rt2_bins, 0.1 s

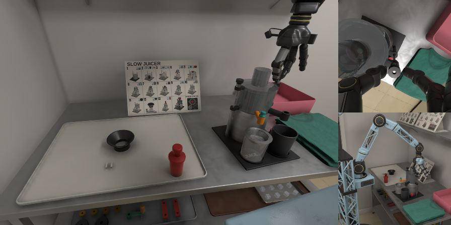R 596 -282 295, 0 0 -100, 35 -94 0, 33, tips 0 -29 175, 30 119 162, 0 27 178, -30 122 159. Camera 83 333 500, 83 -24 -51, -28 -96 1

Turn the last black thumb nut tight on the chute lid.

0 128 128 128 128 128 163 200 128 128 128 128 128 128 128 128 128 128 128 128
